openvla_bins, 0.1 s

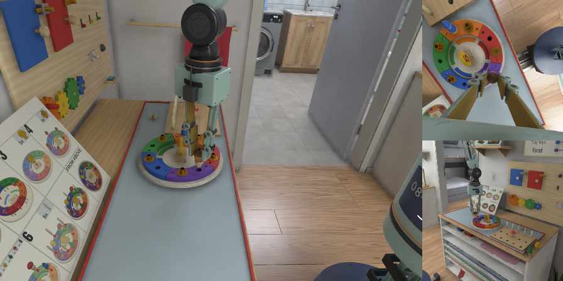R -33 26 791, -5 85 52, 85 32 -43, 32. Base. Camera 557, 6 -85 -52

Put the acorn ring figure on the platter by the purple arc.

128 129 128 128 128 128 34 128 128 128
